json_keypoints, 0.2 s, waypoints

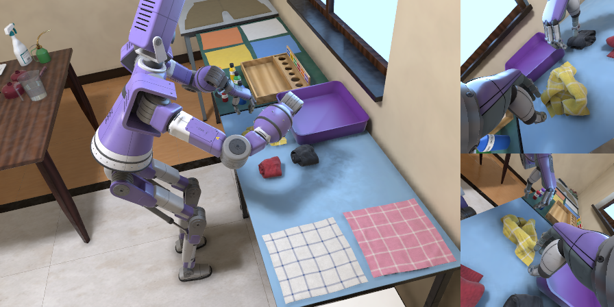R 531 -99 868, 6 1 -100, -10 99 1, 35, tips 15 22 124, 21 72 125, 4 72 125, -12 72 122. L 417 81 874, 0 7 -100, -100 9 1, 36, tips 15 -21 124, 21 -72 125, 4 -72 125, -13 -73 122. Base. Camera 203 -1318 1876, 6 75 -66, 97 -20 -13
{"right": {"points": [524.3, -100.9, 988.0, 534.1, -126.7, 867.9, 528.6, -71.6, 868.4], "thumb": [14.8, 21.7, 124.2], "index": [21.0, 71.8, 125.3], "middle": [4.2, 72.2, 125.1], "ring": [-12.1, 72.2, 121.9]}, "left": {"points": [417.2, 73.0, 993.5, 389.6, 83.4, 873.9, 445.0, 78.2, 873.6], "thumb": [15.1, -21.5, 124.5], "index": [21.0, -72.1, 125.5], "middle": [3.9, -72.2, 125.2], "ring": [-12.9, -72.7, 122.0]}, "base": [0.0, 0.0, 0.000]}

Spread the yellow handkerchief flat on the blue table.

{"right": {"points": [524.5, -89.3, 976.0, 535.2, -115.2, 856.0, 529.4, -59.7, 856.5], "thumb": [15.0, 21.7, 124.2], "index": [21.0, 72.4, 126.0], "middle": [4.1, 73.8, 125.1], "ring": [-12.2, 73.5, 122.0]}, "left": {"points": [408.6, 50.3, 981.2, 380.7, 60.9, 861.5, 437.3, 61.8, 861.8], "thumb": [15.1, -21.1, 124.4], "index": [21.0, -71.3, 125.5], "middle": [3.6, -72.8, 125.2], "ring": [-12.9, -72.6, 122.0]}, "base": [-0.1, 0.3, 0.000]}
